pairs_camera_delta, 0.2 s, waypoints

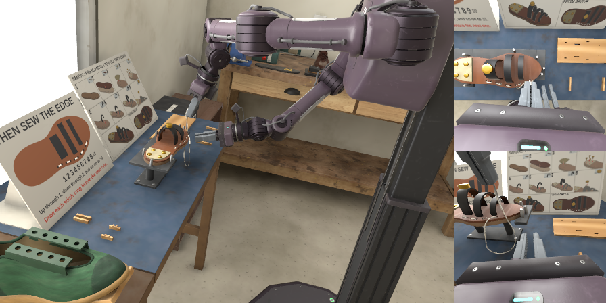R -99 -49 1348, -99 13 8, 1 -45 89, 12. L -118 -127 1249, -43 77 48, 28 -39 88, 1. Base. Camera 646, 14 -89 -44

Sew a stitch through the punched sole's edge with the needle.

R: position x=-22 y=+3 z=-6 rotation rx=-0.1 ry=+0.0 rz=+0.0 | L: position x=-2 y=+5 z=+3 rotation rx=-0.4 ry=+0.2 rz=-0.4 grip=-1 | base forward=+0 left=+0 turn_left=+0.0
